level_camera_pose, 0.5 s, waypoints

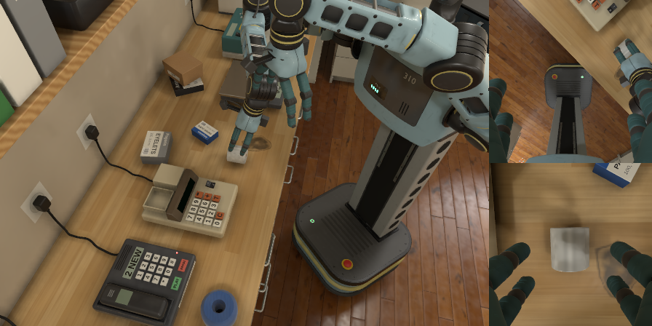R -13 819 747, -25 97 6, 24 0 97, 72, tips 18 -44 131, 19 44 131, -19 44 131, -19 -44 131. L 74 504 572, 0 100 0, -51 0 86, 112, tips 19 66 131, 19 -66 131, -19 -66 131, -19 66 131. Camera 920, 0 78 62, 100 0 0
R497705437475597506524500597072t500500500i500500500m500500500r500500500 L518626393500600500449500586112t500500500i500500500m500500500r500500500

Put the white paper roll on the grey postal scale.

R495720437475597506524500597061t500505500i500494500m500494500r500506500
